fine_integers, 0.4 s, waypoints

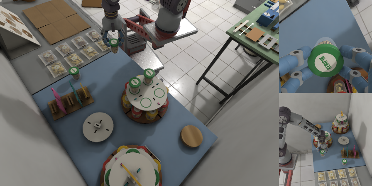R 366 -422 981, 0 -1 -100, 30 95 -1, 41, tips 19 -28 146, 18 29 146, -18 28 146, -18 -28 146. Base. Camera 971 -628 1543, -41 28 -87, 47 88 7
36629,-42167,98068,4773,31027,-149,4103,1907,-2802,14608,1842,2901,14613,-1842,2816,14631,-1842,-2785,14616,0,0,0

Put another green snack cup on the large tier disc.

50219,-38561,102962,4965,30878,-96,2654,1880,-1860,14355,1842,1493,14241,-1842,1399,14264,-1842,-1359,14264,-7,11,1
